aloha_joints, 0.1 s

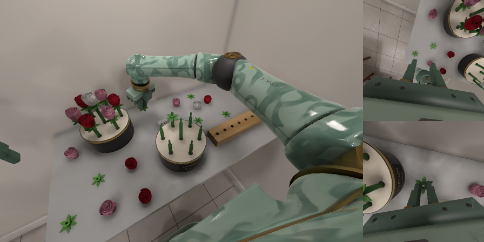R joints 95 18 -93 64 107 -84 47, 647 -101 86, 21 9 -97, 43 -90 0, 16. L joints 126 52 -95 122 -110 116 -140, 410 210 274, 6 1 -100, 13 -99 0, 34. Torso joints 277. Base. Camera 160 -37 509, 57 -31 -76, -48 -88 0
[2.197, 0.904, -1.651, 2.137, -1.921, 2.016, -2.452, 0.31, 1.651, 0.307, -1.631, 1.118, 1.863, -1.473, 0.817, 0.15, 0.277, 0.000, 0.000, 0.000]

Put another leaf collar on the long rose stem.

[2.198, 0.903, -1.650, 2.138, -1.922, 2.017, -2.451, 0.31, 1.735, 0.459, -1.647, 1.379, 1.914, -1.548, 1.021, 0.12, 0.277, 0.000, 0.000, 0.000]
